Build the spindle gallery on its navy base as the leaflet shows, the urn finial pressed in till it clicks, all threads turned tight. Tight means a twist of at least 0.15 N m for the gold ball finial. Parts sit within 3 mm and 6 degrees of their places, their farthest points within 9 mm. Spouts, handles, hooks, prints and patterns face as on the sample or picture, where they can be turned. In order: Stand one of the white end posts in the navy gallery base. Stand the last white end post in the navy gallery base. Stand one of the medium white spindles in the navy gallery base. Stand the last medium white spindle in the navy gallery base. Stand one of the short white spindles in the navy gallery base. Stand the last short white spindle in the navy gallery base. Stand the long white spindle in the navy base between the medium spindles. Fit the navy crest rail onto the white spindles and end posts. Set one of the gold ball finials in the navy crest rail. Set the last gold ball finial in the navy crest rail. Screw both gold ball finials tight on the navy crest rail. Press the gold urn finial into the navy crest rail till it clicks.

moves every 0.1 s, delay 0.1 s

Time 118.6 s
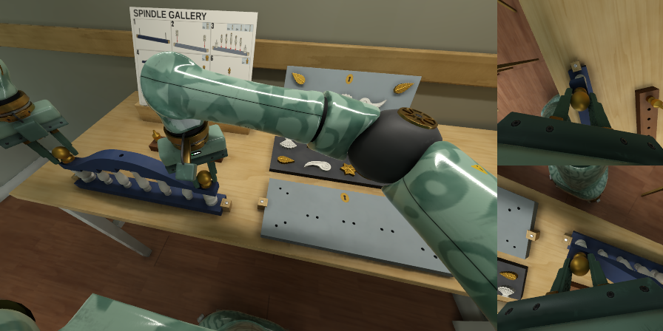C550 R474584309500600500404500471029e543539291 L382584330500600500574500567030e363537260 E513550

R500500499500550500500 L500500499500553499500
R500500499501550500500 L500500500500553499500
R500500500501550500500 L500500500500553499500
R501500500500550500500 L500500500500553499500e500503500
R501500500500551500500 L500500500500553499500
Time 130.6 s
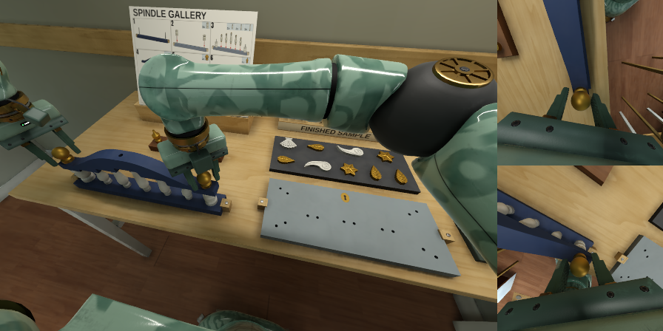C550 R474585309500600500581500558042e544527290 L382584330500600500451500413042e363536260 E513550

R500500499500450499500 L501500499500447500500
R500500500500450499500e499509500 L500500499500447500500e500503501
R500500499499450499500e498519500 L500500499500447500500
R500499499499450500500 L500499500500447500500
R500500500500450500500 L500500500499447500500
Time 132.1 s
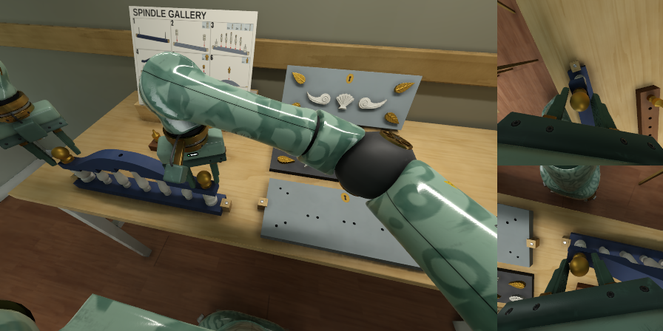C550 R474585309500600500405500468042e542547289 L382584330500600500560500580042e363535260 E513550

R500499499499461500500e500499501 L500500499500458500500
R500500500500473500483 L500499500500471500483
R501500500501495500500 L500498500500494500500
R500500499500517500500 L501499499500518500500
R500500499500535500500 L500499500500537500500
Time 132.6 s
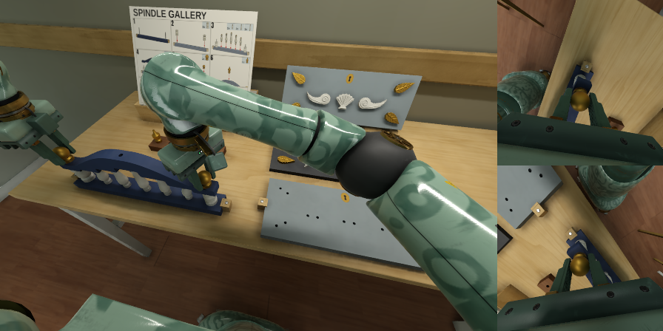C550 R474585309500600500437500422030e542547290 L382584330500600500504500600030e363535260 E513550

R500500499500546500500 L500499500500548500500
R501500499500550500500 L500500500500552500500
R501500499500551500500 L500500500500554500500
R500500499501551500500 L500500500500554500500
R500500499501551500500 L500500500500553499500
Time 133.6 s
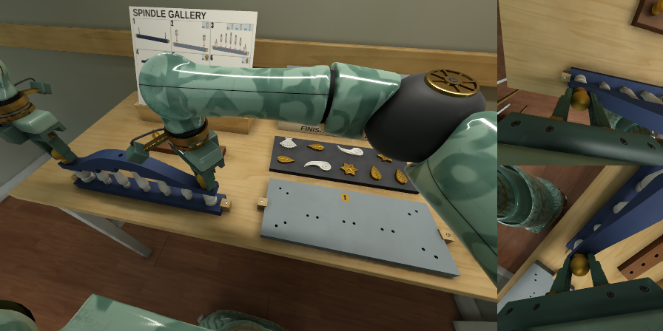C550 R474585309500600500436500577030e544527290 L382584330500600500595500468030e363535260 E513550

R500500500501550501500 L500500500500553500500
R500500500501550500500 L500500500500553500500
R500500500501550500500 L500500500500553500500
R500500500501551500500 L500500500500553500500
R501500500501551500500e496490497 L500500500500553500500
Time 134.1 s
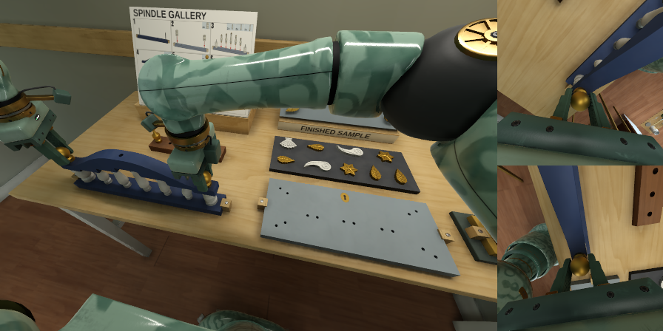C550 R474585309500600500525501597030e542518288 L382585330500600500525500403030e363536260 E513550

R501500501501550500500e499499500 L500500500500553500500
R501500501501550500500e499502501 L500500500500553500500
R501500501501550500500e500500500 L500500500500553499500
R501500501501550500500e498499500 L500500500500553499500
R501500501501550500500e501500500 L500500500500553500500
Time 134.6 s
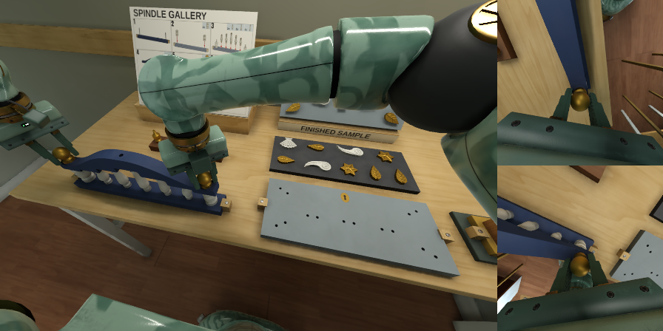C550 R474585309499600500594501535030e542516287 L382585330500600500432500427030e363536260 E513550

R501500501501550500500e500500500 L500500500501553500500
R501500501501551500500e500498499 L500500500501553500500
R501500501501551500500 L500500500500553500500
R502500501501550500500 L500500500500553500500
R502500501501548500500 L500500500500551499500
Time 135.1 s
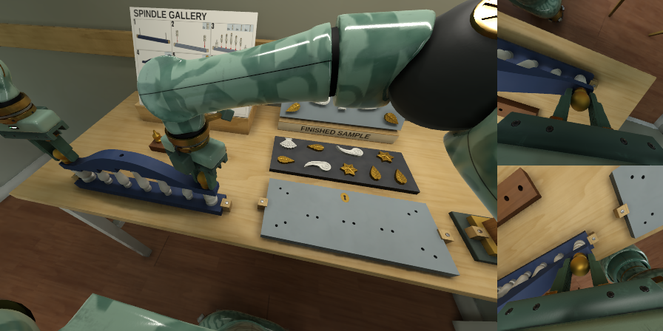C550 R474585309500600500583500444030e541514286 L382585330500600500402500517030e363536260 E513550

R502500501501540500500 L500500500500542499500
R502500501501529500500 L500500500500530500500
R502500501501515500500 L500500500500516500500
hold
hold
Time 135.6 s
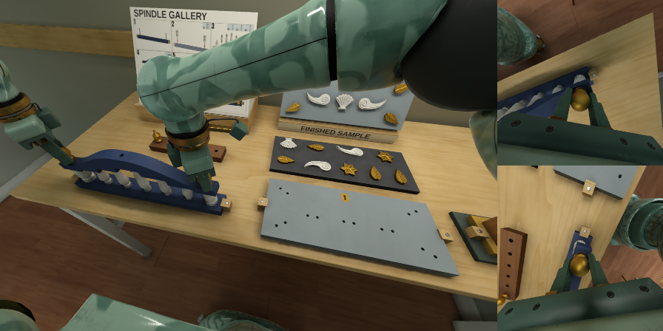C550 R473585309500600500534500406030e538508283 L383585330500600500433500575030e363536260 E513550

R500500500500500500500
hold
hold
hold
R502500500500488500512 L501500500500489500512
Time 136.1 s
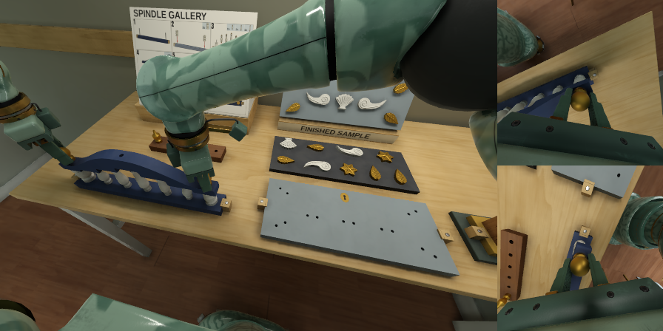C550 R473585309500600500533500406030e538508283 L382585330500600500434500575030e363536260 E513550

R502500501500475499500 L501500500500475500500
R502500500500461500500 L501499500500461500500
R500499499500450500500 L500499500500451500500
R500500499500446500500 L500499500500446500500
R500500500500445499500 L500499500500445500500
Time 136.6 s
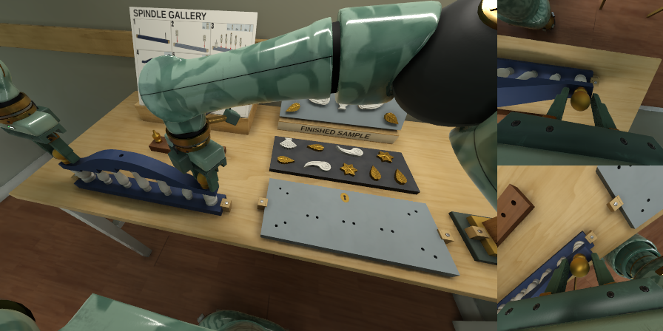C550 R474585309500600500583500445042e541513286 L382585330500600500402500520042e363536260 E513550

R500500500500445499500 L500500499500445500500
R500500499499445500500 L500500499500445500500
R500500499499445500500 L500499499499445500500
R500500500500445500500 L500499500499445501500
R500499500500445499500 L500500500500445501500
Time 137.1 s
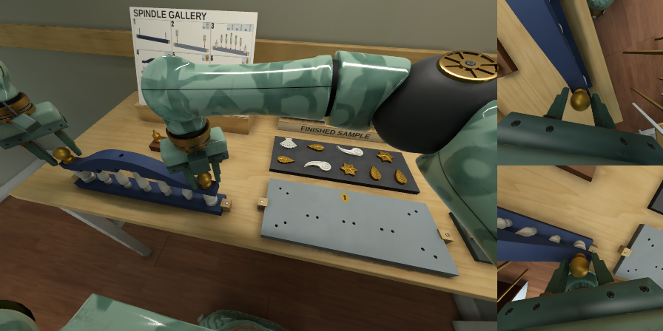C550 R474585309500600500590500544042e544525289 L382585330501600500433500426042e363535260 E513550

R500499499500445499500 L501500499500445500500
R499500498500446500500 L500499499500445500500
R500500499500445500500 L500499500500445500500
R500500500500445499500e499510500 L500499500500445500500e500503501
R500500500500445499500e497520499 L500500499500445500500
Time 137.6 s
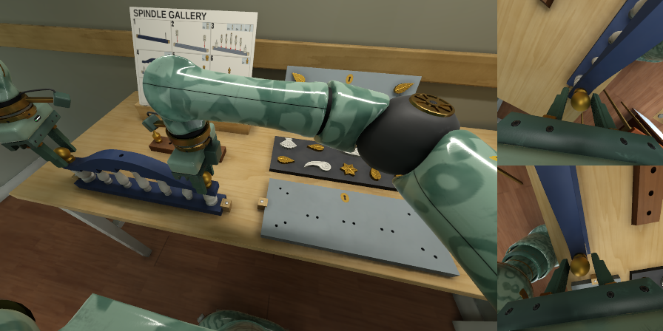C550 R474585309499600500508500600042e544535291 L382585330501600500530500405042e363535260 E513550

R499499499500445499500 L500499499500445500500
R500500499500446499500 L501500499499445500500
R500500500500445499500e495520498 L501499500499445500500
R500500499499445500500e496516498 L500499500500445500500
R500500499499445500500e498508499 L500500500500445501500
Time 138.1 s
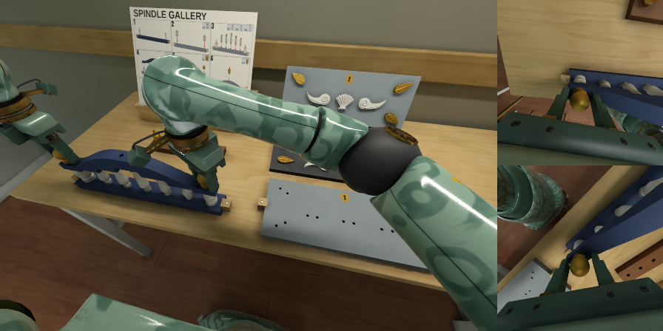C550 R474585309500600500418500557042e542545290 L383585330501600500597499477042e363535260 E513550

R500499499500445499500e499502499 L500499499500445501500
R500500500500445499500e500502499 L500499499500445500500
R500499500500446500500e501500500 L500499499500445500500
R500499499500446500500e502498501 L500500500500445500500
R501500499500445500500e500499501 L501500500500445500500
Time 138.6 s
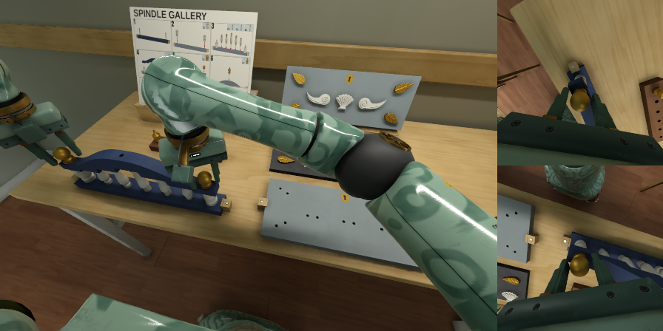C550 R474585309500600500409500459042e541548289 L382585330500600500569500572042e363535260 E513550

R500500500499445499500e501501499 L500499500500445500500
R500499500499447499500e500501499 L500499499500447500500
R500499499500456500500e500502500 L500499499500456500500
R500500499500470500483e501501500 L500499499500470500483
R501500500500494500500 L500500500500494501500
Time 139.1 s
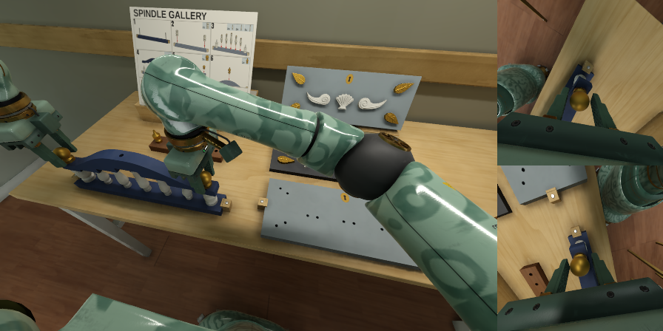C550 R474585309500600500477500403042e541548289 L383585330501600500485500599039e363535260 E513550

R500499500500517500500 L500500500501518500500
R500499500500535500500 L500500500501537500500
R500500500500545501500 L500500500500548500500
R500500500501550501500 L500500500500552500500
R501500500500551500500 L500500500500553500500
